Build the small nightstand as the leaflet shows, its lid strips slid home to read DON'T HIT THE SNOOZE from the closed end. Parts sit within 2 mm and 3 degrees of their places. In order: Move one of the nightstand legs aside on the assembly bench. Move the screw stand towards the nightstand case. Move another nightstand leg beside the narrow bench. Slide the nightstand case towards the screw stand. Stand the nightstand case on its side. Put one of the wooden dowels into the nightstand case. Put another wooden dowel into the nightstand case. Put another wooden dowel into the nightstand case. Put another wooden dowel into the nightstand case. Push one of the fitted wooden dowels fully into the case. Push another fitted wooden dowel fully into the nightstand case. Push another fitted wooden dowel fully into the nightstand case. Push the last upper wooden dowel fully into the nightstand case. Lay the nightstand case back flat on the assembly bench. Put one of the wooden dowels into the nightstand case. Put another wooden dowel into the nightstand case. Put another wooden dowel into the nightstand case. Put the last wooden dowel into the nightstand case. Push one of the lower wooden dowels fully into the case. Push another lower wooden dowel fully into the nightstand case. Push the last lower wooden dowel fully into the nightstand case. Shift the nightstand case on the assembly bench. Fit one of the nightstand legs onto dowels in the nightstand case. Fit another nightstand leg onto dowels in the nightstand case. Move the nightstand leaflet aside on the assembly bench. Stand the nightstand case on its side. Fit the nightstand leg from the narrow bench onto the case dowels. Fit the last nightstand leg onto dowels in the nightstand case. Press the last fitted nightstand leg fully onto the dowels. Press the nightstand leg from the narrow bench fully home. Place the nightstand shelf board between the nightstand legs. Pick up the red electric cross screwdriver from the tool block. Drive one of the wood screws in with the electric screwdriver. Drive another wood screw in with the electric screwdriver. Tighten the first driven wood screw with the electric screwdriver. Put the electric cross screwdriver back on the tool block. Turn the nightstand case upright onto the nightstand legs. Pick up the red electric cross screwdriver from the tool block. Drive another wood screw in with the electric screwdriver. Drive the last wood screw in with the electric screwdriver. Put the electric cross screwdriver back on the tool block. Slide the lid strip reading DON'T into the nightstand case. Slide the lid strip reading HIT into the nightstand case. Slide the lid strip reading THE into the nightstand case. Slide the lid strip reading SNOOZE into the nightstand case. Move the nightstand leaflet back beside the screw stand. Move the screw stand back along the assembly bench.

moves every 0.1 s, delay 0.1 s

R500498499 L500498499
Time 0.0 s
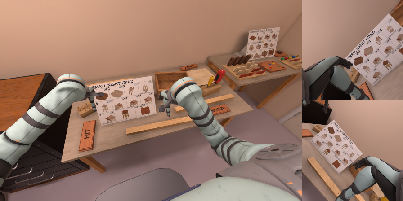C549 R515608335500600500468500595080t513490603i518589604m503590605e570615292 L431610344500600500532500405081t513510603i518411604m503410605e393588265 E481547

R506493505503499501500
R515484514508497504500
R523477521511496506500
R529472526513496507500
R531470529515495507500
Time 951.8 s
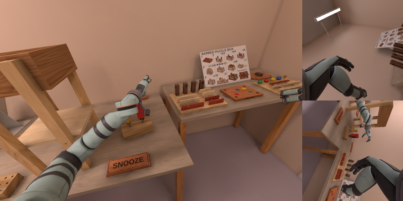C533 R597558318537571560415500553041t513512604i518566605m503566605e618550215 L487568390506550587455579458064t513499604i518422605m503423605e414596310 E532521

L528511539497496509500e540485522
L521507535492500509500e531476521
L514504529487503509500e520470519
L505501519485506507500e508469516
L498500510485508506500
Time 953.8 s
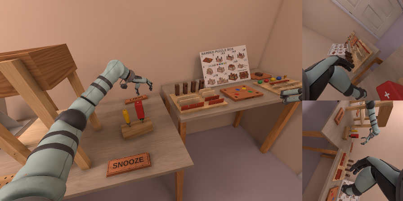C533 R597558318537571560415500552041t513512604i518566605m503566605e618550215 L479579399505598520405511469064t513499604i518422605m503423605e422562325 E532521

L481503483489513503500
L484502485491511503500
L487501488493508502500
L493500492496504501500
L498499496
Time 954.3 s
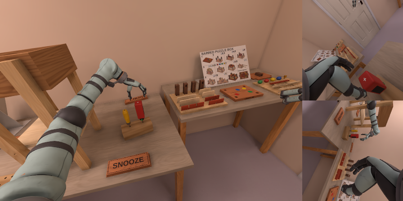C533 R597558318537571560415500552041t513512604i518566605m503566605e618550215 L470581391503600502401503489064t513499604i518422605m503423605e423559325 E532521

hold
hold
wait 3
L500499497
hold
L500498498
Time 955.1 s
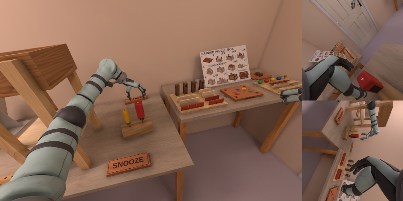C533 R597558318537571560415500552041t513512604i518566605m503566605e618550215 L469582391502600500401502490064t513499604i518422605m503423605e422559325 E532521

hold
hold
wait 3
L500512498
L501525497501500501500
L501530497
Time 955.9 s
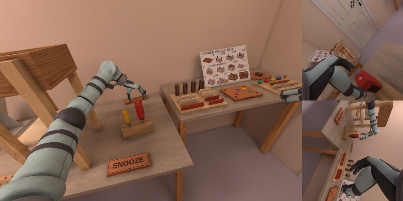C533 R597558318537571560415500552041t513512604i518566605m503566605e618550215 L469586391502600501401502490064t513499604i518422605m503423605e422561325 E532521

L500530498
L500524499
L500516499
L501511498
L500508498
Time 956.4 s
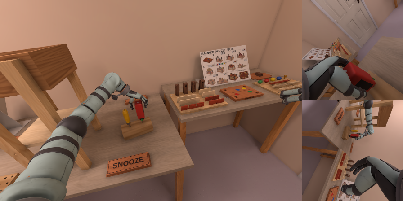C533 R597558318537571560415500552041t513512604i518566605m503566605e618550215 L469599390502600501400502490064t513499604i518422605m503423605e420569323 E532521

L500504498
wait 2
Lt500496500i500503500m500503500
Lt500493500i500506500m500505500
Lm500505500
Lt500494500i500506500m500505500
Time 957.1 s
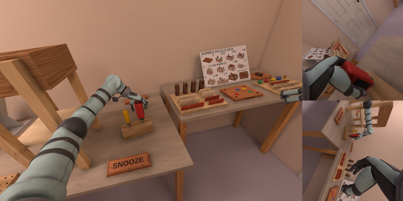C533 R597558318537571560415500552041t513512604i518566605m503566605e618550215 L470602390501600501400502490058t513496604i518425605m503425605e420570323 E532521

Lt500495500i500506500m500505500
Lt500495500i500505500m500505500
Lt500496500i500505500m500505500
Lt500496500i500505500m500505500
Lt500496500i501500500m500505500
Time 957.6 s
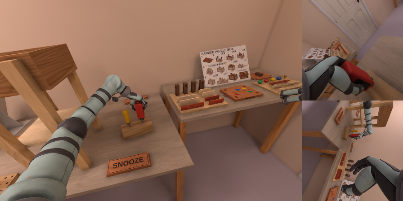C533 R597558318537571560415500552041t513512604i518566605m503566605e618550215 L470601390501600501400502490042t513488604i517433605m503433605e420570323 E532521

Lt500501500i501500500m501500500
Lt500494499i500505499m500501499
Lt501486498i499510499m500504499
Lt501481496i499513498m500507498
Lm500507499
Lt501482496i500513497m500508498
Lm500508499
Li500513498
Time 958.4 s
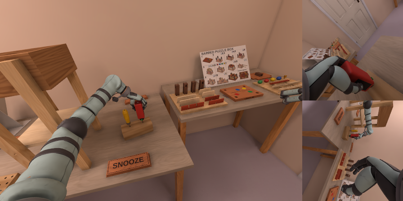C533 R597558318537571560415500552041t513512604i518566605m503566605e618550215 L470602390501600501400502490037t513485604i518436605m503435605e420570323 E532521

L500497498
L499489498
L499480499
L500473498
L500472497
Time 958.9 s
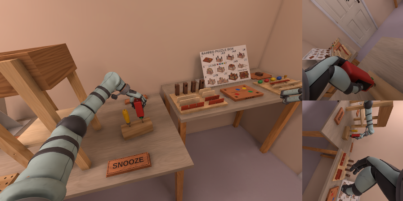C533 R597558318537571560415500552041t513512604i518566605m503566605e618550215 L469597390501600501400502490037t513485604i518436605m503435605e420568323 E532521

L500472497
R500499498 L500473498
L500474499
L500477498
L500485498
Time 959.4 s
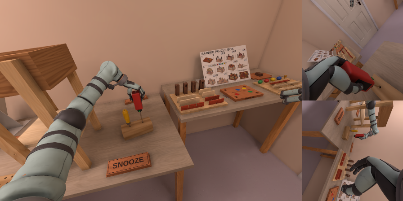C533 R597558318537571560415500552041t513512604i518566605m503566605e618550215 L469583390502600501400502490037t513485604i518436605m503435605e422561324 E532521

hold
hold
hold
L512487497499497501500
L524475496497494502500
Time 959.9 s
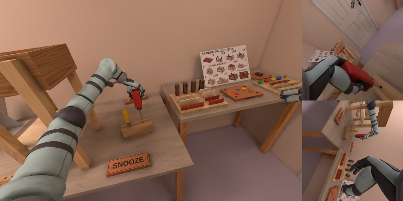C533 R597558318537571560415500552041t513512604i518566605m503566605e619550215 L471580390501600500401501488037t513485604i518436605m503435605e424559325 E532521

L531466492496490504500
L532462487496487505500
L530460481498486504500
L526461476499485504500
L521462470499484503500
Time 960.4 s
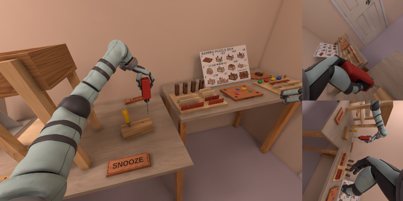C533 R597558318537571560415500552041t513512604i518566605m503566605e618550215 L486563384494600494405493468037t513485604i518436605m503435605e429550327 E532521

L517463466499483502500
L513465463500483502500
L510467460501483501500
L507468458502483500500
L504469457502484499500
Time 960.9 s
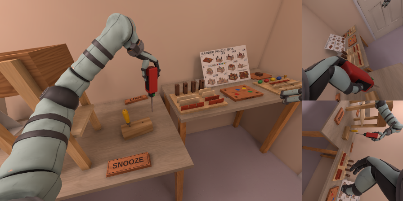C533 R597558318537571560415500552041t513512604i518566605m503566605e618550215 L494544363492599494423490437037t513485604i518436605m503435605e423537323 E532521

L501471455502485498500
L499473454502485498500
L498473454503485497500
L497475456503487497500
L497479462502490497500
